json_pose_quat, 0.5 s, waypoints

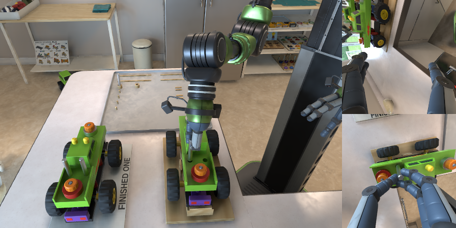R 647 -17 1122, -3 -12 -99, -66 -74 11, 0, tips 0 -8 145, 12 12 148, -12 -1 143. L 298 142 1100, 65 -24 -72, -68 25 -69, 126, tips 0 75 145, 12 -74 147, -12 -74 147. Base. Camera 965 287 1567, -49 -61 -63, -78 63 0
{"right": {"position": [0.647, -0.017, 1.122], "rotation": [0.061, 0.934, -0.353, 0.006], "gripper": 0.000, "thumb": [0.000, -0.008, 0.145], "index": [0.012, 0.012, 0.148], "middle": [-0.012, -0.001, 0.143]}, "left": {"position": [0.298, 0.142, 1.100], "rotation": [0.215, -0.532, 0.760, -0.307], "gripper": 0.126, "thumb": [0.000, 0.075, 0.145], "index": [0.012, -0.074, 0.147], "middle": [-0.012, -0.074, 0.147]}, "base": [0.000, 0.000, 0.000]}

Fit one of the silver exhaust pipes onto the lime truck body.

{"right": {"position": [0.646, -0.017, 1.119], "rotation": [0.056, 0.932, -0.357, 0.004], "thumb": [0.000, 0.009, 0.137], "index": [0.012, -0.016, 0.133], "middle": [-0.012, -0.008, 0.139]}, "left": {"position": [0.298, 0.141, 1.100]}}
